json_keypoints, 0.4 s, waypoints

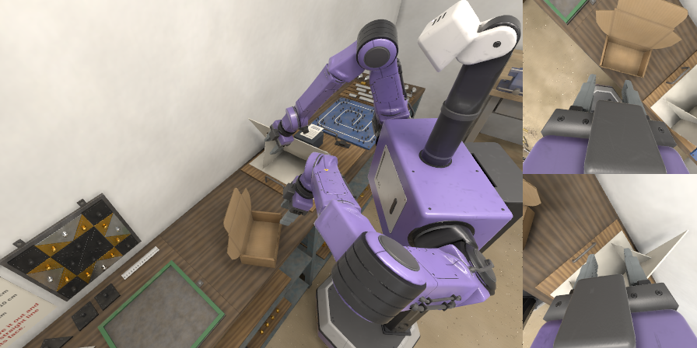R 475 -346 267, 49 -26 -83, 39 -79 48, 50. L 407 23 312, 43 -1 -90, -2 -100 0, 50. Base. Camera 386 493 976, 12 -69 -72, -99 -8 -9
{"right": {"points": [415.7, -315.0, 366.4, 461.3, -318.5, 250.0, 488.6, -374.0, 283.7]}, "left": {"points": [354.8, 24.5, 420.5, 406.3, -11.4, 312.4, 407.4, 58.4, 312.4]}, "base": [0.0, 0.0, 0.000]}

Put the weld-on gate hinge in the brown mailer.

{"right": {"points": [365.0, -402.0, 371.1, 397.8, -459.4, 265.0, 391.7, -509.8, 313.7]}, "left": {"points": [354.8, 24.3, 420.5, 406.2, -11.5, 312.4, 407.4, 58.3, 312.4]}}
